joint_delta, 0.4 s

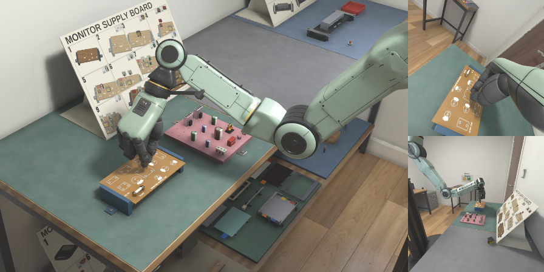R joints 20 26 88 35 -102 -65, 638 -81 78, 0 -2 -100, 56 83 -2, 0, tips 19 44 148, 23 59 149, 8 52 84, -13 49 74. Torso joints 634. Camera 479 887 876, 2 -81 -59, -100 -6 6

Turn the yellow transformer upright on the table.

R482491524463513510501t500505499i500502500m500500499r500501499
